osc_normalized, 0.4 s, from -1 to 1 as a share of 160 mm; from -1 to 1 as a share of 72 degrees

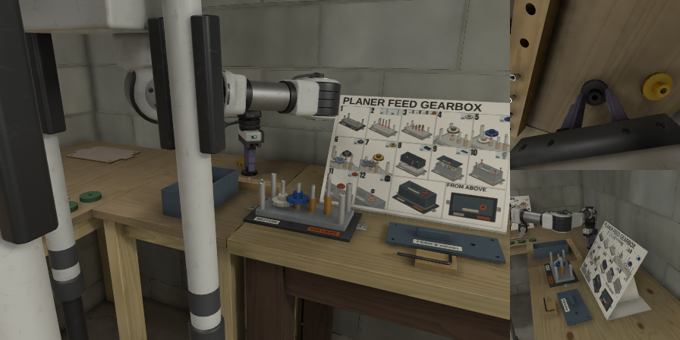R 756 74 27, 0 1 -100, 76 65 0, 37. Base. Camera -321 -452 399, 86 41 -31, 42 -91 -1

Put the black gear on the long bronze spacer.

[0.000, 0.002, -0.025, 0.000, 0.000, 0.000, 0.99, 0.000, 0.000, 0.000]
